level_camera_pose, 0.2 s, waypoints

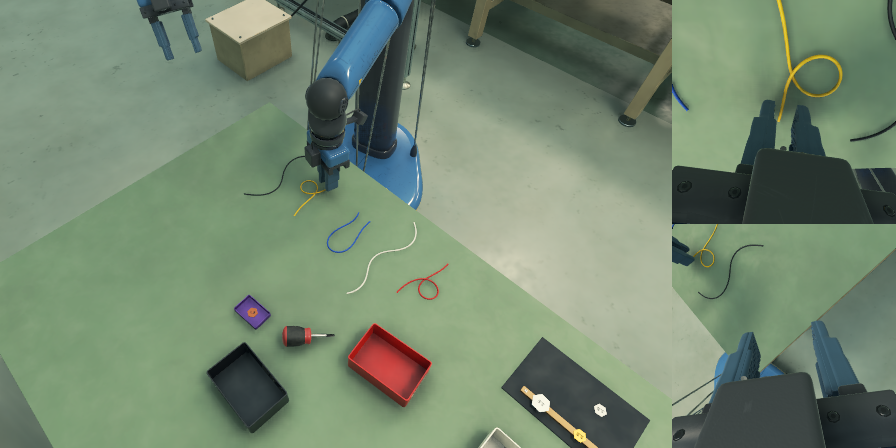R -321 579 864, 23 85 -47, -97 16 -19, 50. L -20 786 686, 0 100 -1, -51 0 86, 18. Base. Camera 1634, 0 81 59, 100 0 0
R420645466523585453403516481050 L495696422500600499449500586018 B500500500

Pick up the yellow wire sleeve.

L495697421
